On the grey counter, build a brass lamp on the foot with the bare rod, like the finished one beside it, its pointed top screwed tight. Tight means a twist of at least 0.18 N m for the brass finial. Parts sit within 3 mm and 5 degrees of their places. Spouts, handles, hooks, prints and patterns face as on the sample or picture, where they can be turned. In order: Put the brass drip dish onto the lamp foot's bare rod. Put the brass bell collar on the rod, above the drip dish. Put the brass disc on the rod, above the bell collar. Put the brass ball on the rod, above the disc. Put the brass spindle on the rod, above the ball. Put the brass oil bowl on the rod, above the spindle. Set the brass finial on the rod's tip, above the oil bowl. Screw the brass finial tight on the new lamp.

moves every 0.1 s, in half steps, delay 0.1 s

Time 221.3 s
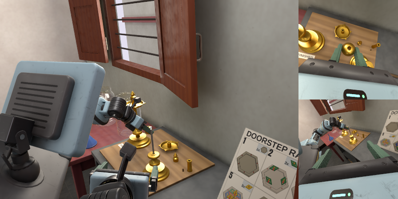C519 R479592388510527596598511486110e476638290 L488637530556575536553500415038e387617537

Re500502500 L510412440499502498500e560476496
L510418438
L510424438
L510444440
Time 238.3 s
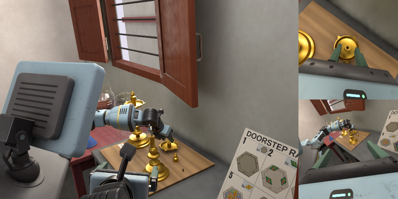C519 R479592388510527596598511486110e476638290 L510668556536581547579500439040e413620534

L504532507
L501516502
hold
hold
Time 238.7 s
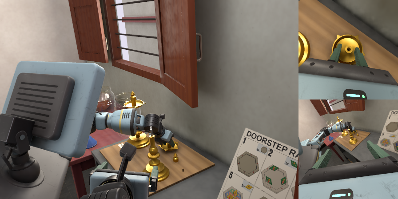C519 R479592388510527596598511486110e476638290 L511674558536581547579500439040e415622534

L500498500500500500468
hold
hold
hold
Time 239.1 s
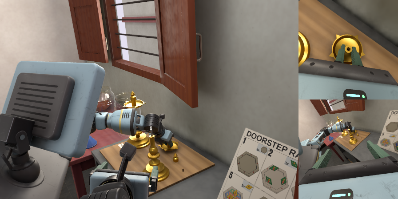C519 R479592388510527596598511486110e476638290 L511673558536581547579500439020e415622534

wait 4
L501488502
L500472500
L500444494499502498500
L497420484499504498500
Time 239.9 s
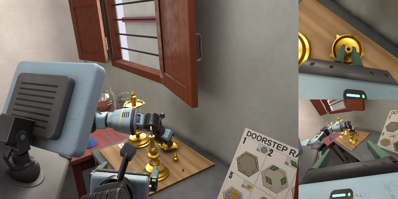C519 R479592389510527596598511486110e476638290 L511671558536581546579500439020e415621534

L495406470502510499500
L492404454502514499500e489472504
L490402449500516500500e489470504
L490402447500518500500
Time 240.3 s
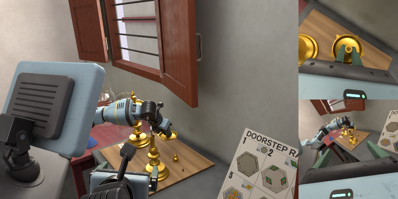C519 R479592389510527596598511487110e476638290 L510654552539581544575500434020e412617534

L486406443500518500500
L483408440500520500500
L478412436500520500500
L473414433500522500500
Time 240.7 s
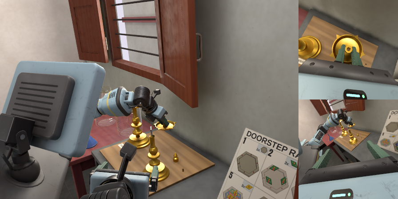C519 R479592388510527596598511486110e476638290 L507634540544581538565500424020e411612535

L472416431501522497500
L471420429499522498500
L468428426500524500500e499472496
L468440426500524500500
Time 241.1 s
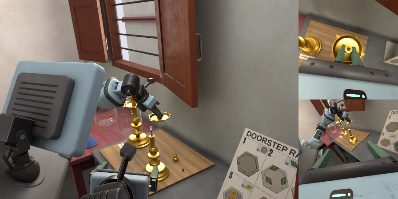C519 R479592388510527596599511487110e476638290 L501617525550581531552500415020e410608534

L467462422500524500500
L469486422500524500500
L476502436500518500500
L482512457500512500500
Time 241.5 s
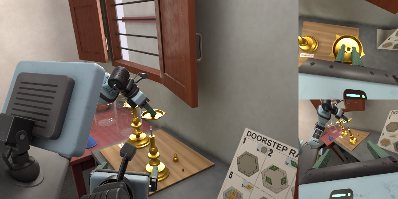C519 R479592388510527596598511487110e476638290 L494609509555581521536500407020e409605534

L491518478500508500500
L498520492
L499514498
hold
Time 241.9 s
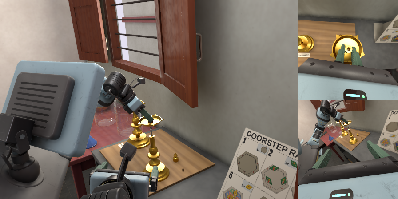C519 R479592388510527596598511486110e476638290 L491612503556581518530500405020e408606534

hold
hold
L500504500
L500514500
L498518501
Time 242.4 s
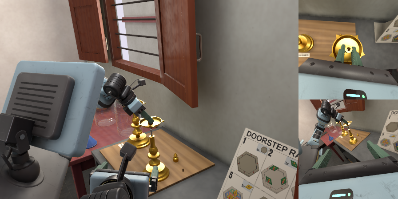C519 R479592388510527596598511486110e476638290 L491614503556581518530500405020e408607535

L497516499
L497508499
hold
hold
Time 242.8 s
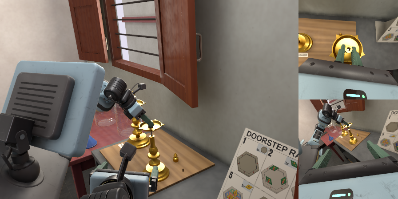C519 R479592388510527596598511486110e476638290 L491617503556581518530500405020e406608535

hold
L500496500499500498500
L500502500
L499512498
L497526499
L498538501
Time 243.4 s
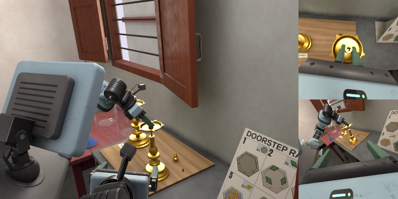C519 R479592388510527596598511486110e476638290 L492619503556581518530500405020e406609535

L498536501
L498526501
L500512500
L500504500
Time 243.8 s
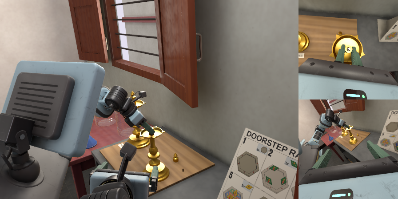C519 R479592388510527596598511486110e476638290 L491626503557581518530500405020e403611536

hold
hold
L500504500501500502520
hold
hold
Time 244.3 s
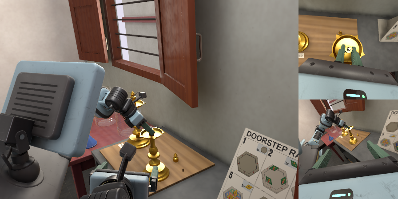C519 R479592388510527596598511486110e476638290 L491626503556581518530500405020e403611536

hold
L496494499
L491484497
L482470495
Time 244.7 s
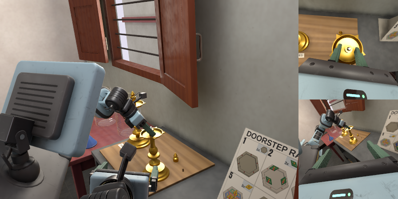C519 R479592388510527596598511486110e476638290 L491627503556581518530500405040e403611536

L473458494
L465458503499504498505
L461472516499508498500
L455490537499512498500
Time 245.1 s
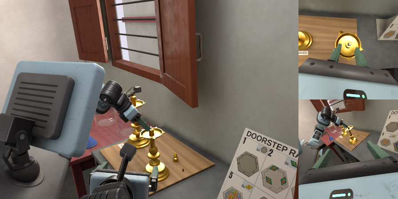C519 R479592388510527596598511486110e476638290 L486619503557581517529500404045e401610536

L448504556499518496500
L450520566499522496500
L459534563501522496500
Re500500500 L479552555501520496500e421534489
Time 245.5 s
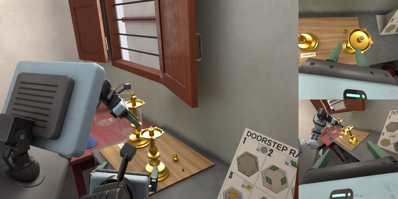C519 R479592388510527596599511487110e476638290 L475619513560579510517499401045e383616537

L502570546501518496500e445528490
L520582536499516496500e462516493
L530592530499514498500e480506496
Re501500502 L536594527501514497500e496506499
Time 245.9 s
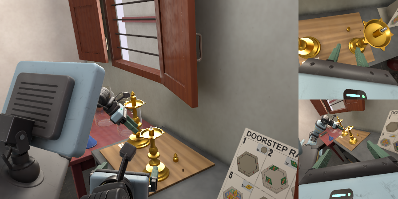C519 R479592388510527596598511486110e476638290 L475634523564577501503499400045e370621535

L538594526501514496500
L545588522499516496500
L555582514499518496500
L573564504501520496500
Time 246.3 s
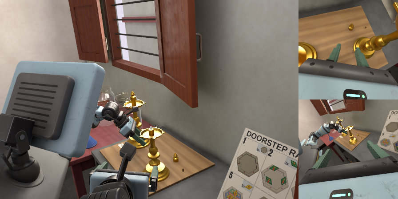C519 R479592388510527596598511486110e476638290 L483653529565576494492499400045e371621535

L588542493501522496500
L593522483501522496500
L590510478498520494500
L574504481499516496500
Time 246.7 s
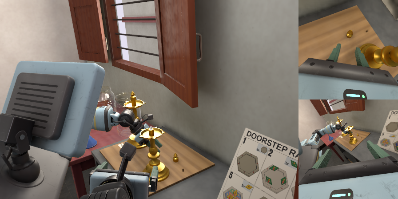C519 R479592388510527596598511486110e476638290 L501663529566574484476500403045e388619537

L550500486501510496500
L527500492501506497500
hold
hold
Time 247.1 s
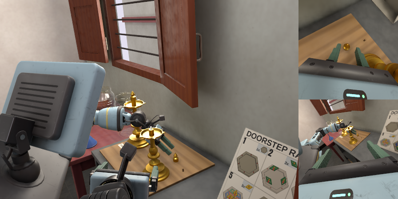C519 R479592388510527596598511486110e476638290 L512664526566572478468500405045e399619537

hold
hold
hold
L506512500e511494501
L512526498
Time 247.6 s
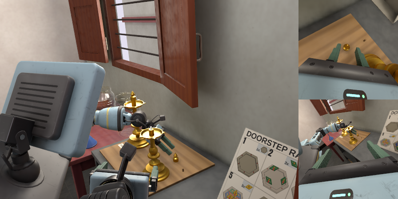C519 R479592388510527596598511486110e476638290 L512664526566572478468500405045e400619537

L517540495
L519554494
L515546495
L510532497
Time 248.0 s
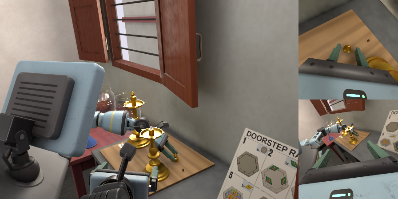C519 R479592388510527596598511486110e476638290 L516673525566572478468500405045e404619536

L504514499
hold
L500504500498500501467
hold
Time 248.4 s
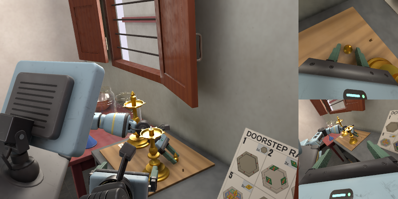C519 R479592388510527596599511486110e476638290 L517676525566572478468500405043e406620536

hold
hold
hold
hold
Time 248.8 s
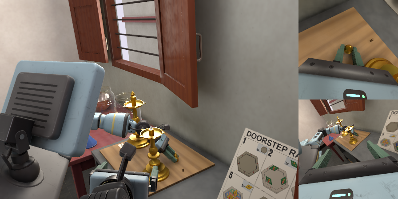C519 R479592388510527596598511486110e476638290 L517676525566571478468500405025e406620536

hold
L501492496
L499478496
L496458501500500500500
L485448507502498499500
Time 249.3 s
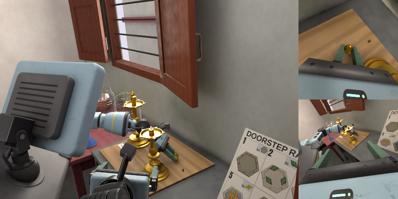C519 R479592388510527596598511486110e476638290 L517673524566572477468500405025e405620536

L466452517500492500500
L446462528500486500500
L427462535500482500500
L419454536500480500500
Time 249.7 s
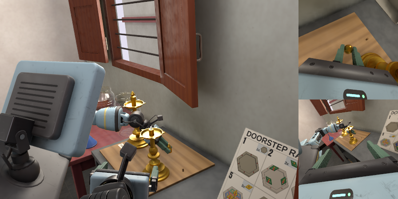C519 R479592388510527596599511487110e476638290 L508664529567572483475500403025e397619537

L425440528500480500500
L438426515500480500500
L458410501500478500500
L476402489500480500500
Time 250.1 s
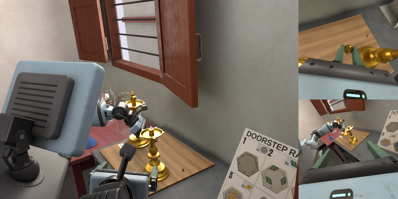C519 R479592388510527596599511487110e476638290 L493650534569572493490500400025e379619537

L486396481500482500500
L488396476500482500500
L492400469500482500500
L496410459500482500500
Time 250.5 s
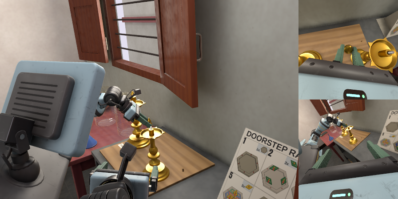C519 R479592388510527596598511486110e476638290 L489628530570572503505500400025e379618537

L502430439500484500500
L509450422500488500500
Re500498500 L513468414500490500500e556472499
L512482419500492500500
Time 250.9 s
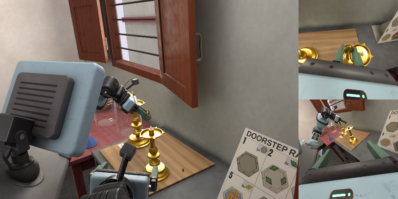C519 R479592388510527596598511486110e476638290 L490614515569572510515500401025e390614537

L508492439
L506506458
L504516480
L502520493
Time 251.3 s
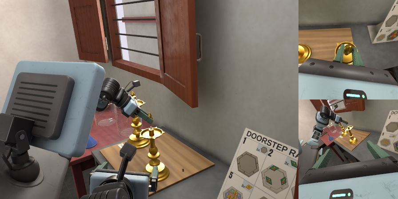C519 R479592388510527596598511486110e476638290 L491613504569572513518500402025e398610536

L500514500
L498506501500498500500
hold
hold
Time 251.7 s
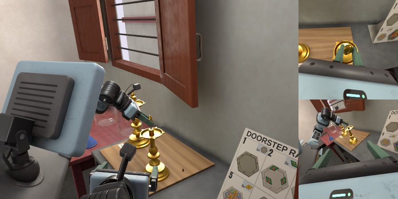C519 R479592388510527596598511486110e476638290 L492616503568572513519500402025e398610537

L500506500
L500512500
L501514502
L501512502
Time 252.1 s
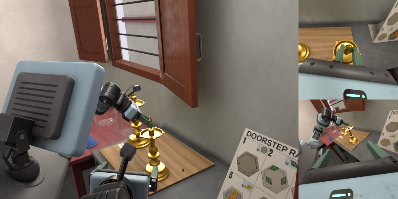C519 R479592388510527596598511486110e476638290 L492618503568572513519500402025e398611537

L500508500
hold
hold
hold
L500500500500506500500
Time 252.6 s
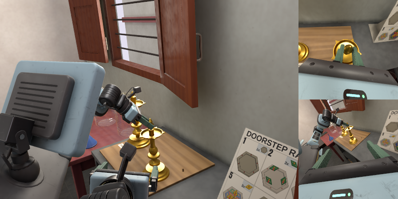C519 R479592388510527596598511486110e476638290 L492619503568572513519500402025e397611537

L500502500500514500500
L500504500500522500500
L500504500500528500500
L500504500500532500500
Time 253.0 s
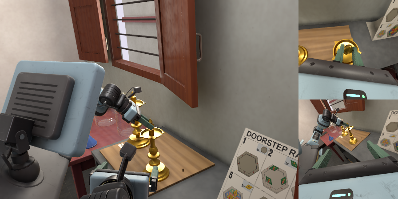C519 R479592388510527596598511486110e476638290 L492620503569572506509500400025e395612537

L500504500500530500500
L500504500500524500500
L500504500500518500500
hold
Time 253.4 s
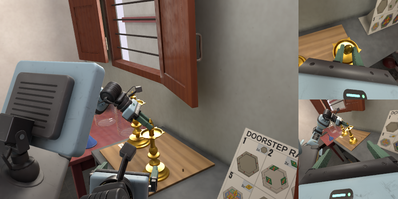C519 R479592388510527596598511486110e476638290 L492620503569572491488500401025e391614537

hold
hold
L501504502500500500516
hold
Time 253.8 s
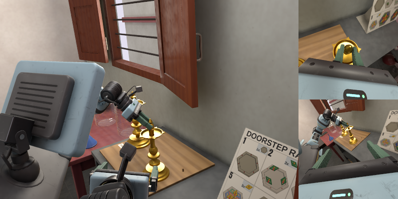C519 R479592388510527596598511486110e476638290 L492620503569572489484500401025e391614537

hold
hold
L499500498501496504500
L500500500501490510500
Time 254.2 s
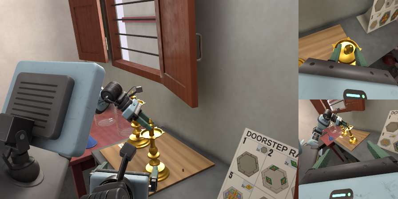C519 R479592388510527596598511486110e476638290 L492620503569572489485500401041e391614537

L500498500501484516500
L500498500501476523500
L500498500502474527500
L499498503501476529500e555470489
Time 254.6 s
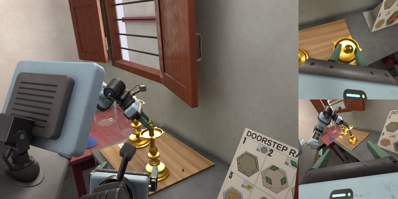C519 R479592388510527596598511486110e476638290 L492620503559581498498499400041e398611537

L499500503499480532500
L498502501498482534500
L497504499497484537500
L497502499495486537500
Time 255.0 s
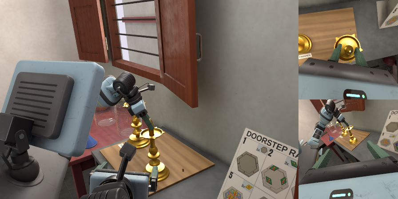C519 R479592388510527596598511486110e476638290 L491620503537593504513499401041e409605534

L497504499495488537500e548474479
L497510499493488538500
L497512499494490533500
L497514499495492525500
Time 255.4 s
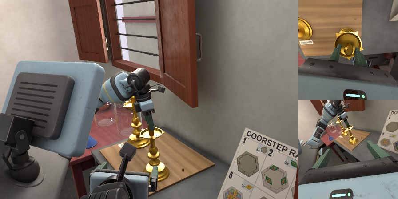C519 R479592388510527596598511486110e476638290 L491621503510599502522499403041e420601530

L498512501497472516500
L498506501498436507500
L500500500500410500500
L500498500500402500500e496490499
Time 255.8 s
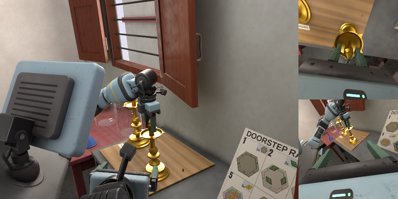C519 R479592388510527596598511486110e476638290 L490623503500600500552500415041e425600527

L500498500500400500500
L500500500500400500500
L500502500502400499500
L500502500502400499500
